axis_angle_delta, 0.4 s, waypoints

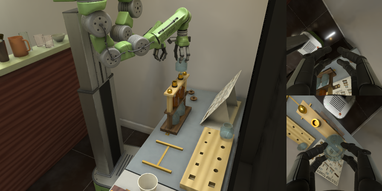R 402 179 391, 0 0 -100, -59 81 0, 31, tips 19 -23 146, 18 24 146, -18 25 146, -18 -25 146. L 167 522 248, 0 0 -100, 70 72 0, 14, tips 18 15 147, 18 -15 147, -18 -15 146, -18 15 146. Base. Camera 622 -1048 878, -32 80 -51, 94 34 -6

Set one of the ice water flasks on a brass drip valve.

right position: -0.1 -0.1 -1.3; rotation: -0.98 0.10 -0.18 0.2; gripper: 1.6; thumb: -0.1 1.9 -0.7; index: 0.1 -2.9 -1.2; middle: 0.1 -2.9 -1.1; ring: 0.1 2.9 -1.1
left position: -0.1 0.0 0.0; thumb: 0.0 0.0 0.0; index: 0.0 0.0 0.0; middle: 0.0 -0.1 0.0; ring: 0.0 0.0 0.0
base: 0.0 0.0 0.0
